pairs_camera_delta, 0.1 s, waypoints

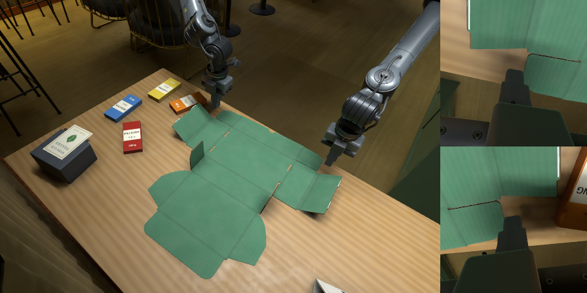R -15 -153 958, -4 64 77, -82 -46 34, 0. L 335 43 814, -4 64 77, -82 -46 34, 0. Base. Camera 678, 5 -64 -77

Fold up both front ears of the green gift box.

R: position x=+0 y=+12 z=+20 rotation rx=+0.0 ry=-0.2 rz=-0.1 grip=+1 | L: position x=-2 y=+12 z=+20 rotation rx=+0.0 ry=-0.2 rz=+0.0 | base forward=+0 left=-1 turn_left=+0.0
